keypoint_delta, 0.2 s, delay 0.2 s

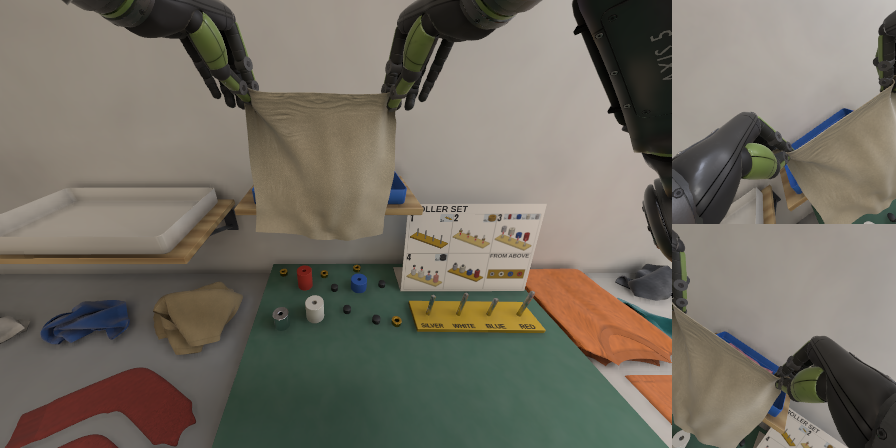R 79 23 364, -21 88 42, -13 -45 88, 0, tips 14 47 124, 22 53 126, 5 52 126, -12 47 122, -28 49 110. L -123 20 363, 21 88 43, -14 47 -87, 0, tips 14 -52 121, 23 -52 126, 3 -48 126, -13 -47 122, -27 -49 109. Base. Head 0 32. Camera 613, 0 52 85, 100 0 0

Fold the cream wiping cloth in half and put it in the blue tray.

R502467525500490522500487520t507541472i496472485m500485492r500500500l500501500 L500469526500491521500487519t507467477i494529485m503514492r500499500l500499500 B500500500 E501500
